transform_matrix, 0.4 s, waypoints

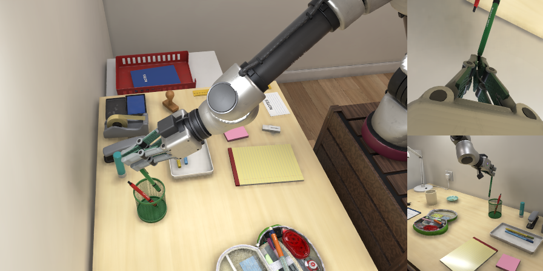R 999 9 271, 85 -2 -52, -3 100 -8, 4. Camera 954 491 833, -15 -68 -72, -98 18 3
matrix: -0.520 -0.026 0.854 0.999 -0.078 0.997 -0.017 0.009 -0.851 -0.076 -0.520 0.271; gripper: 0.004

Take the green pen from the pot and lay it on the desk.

matrix: -0.705 -0.211 0.677 0.947 -0.086 0.973 0.214 0.020 -0.704 0.092 -0.704 0.265; gripper: 0.000
